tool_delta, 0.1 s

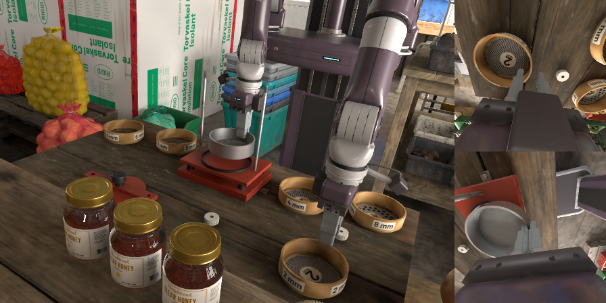R 77 379 937, 0 100 1, 52 0 85, 4. L 233 416 560, 0 100 1, 51 -1 86, 28. Base. Camera 1241, 4 42 90, 100 -9 0

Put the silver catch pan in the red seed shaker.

R491473504501499500496 L500500500500500500500 B500500500
